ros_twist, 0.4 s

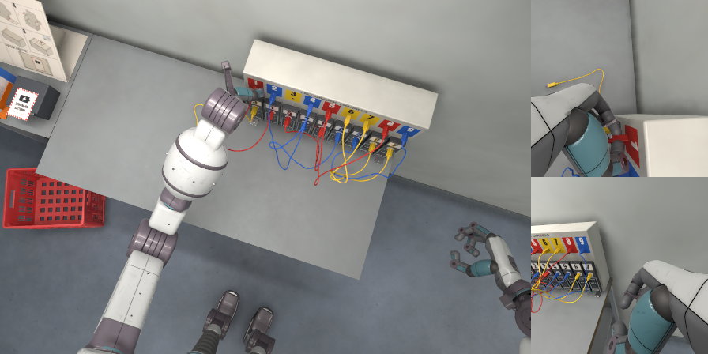R 650 -403 264, -8 59 -80, 100 5 -7, 13, tips 24 35 133, 26 82 135, 9 55 93. L 817 266 249, 66 -44 -61, 19 -69 70, 0, tips 24 -43 133, 27 -70 137, 9 -56 79. Base. Camera 463 57 1286, 14 7 -99, 43 -90 -1

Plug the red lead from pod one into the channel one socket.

right_twist: {linear: {x: 0.000, y: 0.000, z: 0.000}, angular: {x: 0.00, y: 0.00, z: 0.00}}
right_gripper: {position: 0.013}
right_thumb: {thumb_x: 0.000, thumb_y: 0.000, thumb_z: 0.000}
right_index: {index_x: 0.000, index_y: 0.000, index_z: 0.000}
right_middle: {middle_x: 0.000, middle_y: 0.000, middle_z: 0.000}
left_twist: {linear: {x: -0.007, y: 0.001, z: 0.001}, angular: {x: 0.00, y: 0.00, z: 0.00}}
left_gripper: {position: 0.000}
left_thumb: {thumb_x: -0.010, thumb_y: 0.052, thumb_z: 0.034}
left_index: {index_x: -0.014, index_y: -0.050, index_z: 0.041}
left_middle: {middle_x: 0.000, middle_y: 0.000, middle_z: 0.000}
cmd_vel: {linear: {x: 0.000, y: 0.000}, angular: {z: 0.000}}
